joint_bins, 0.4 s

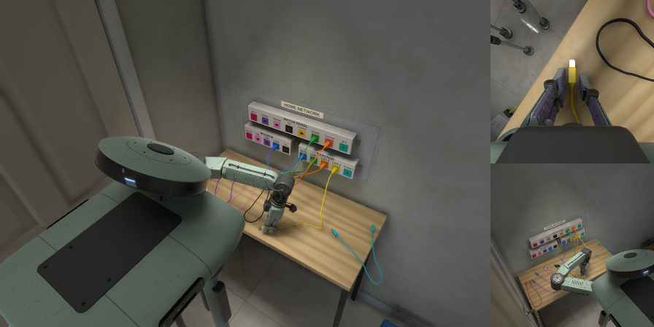R joints -55 95 93 129 -98 -99 160, 556 -9 28, -16 22 -96, 81 59 0, 23. Torso joints 587. Base. Camera -167 -499 1123, 59 48 -65, 59 -81 -6

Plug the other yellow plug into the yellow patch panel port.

128 127 130 128 129 128 128 1 128 128 128 128
